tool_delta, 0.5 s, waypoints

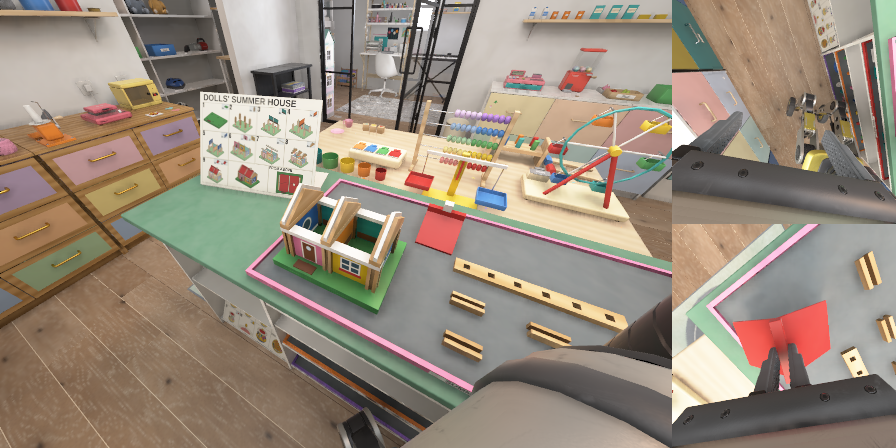R 707 301 210, 0 100 0, -75 0 -66, 13. L -378 118 -36, 0 100 0, 91 0 42, 110. Base. Head -25 42. Camera 436, 0 67 74, 100 0 0

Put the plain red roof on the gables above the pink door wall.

R346610448500500490487 L500500500 B500500500
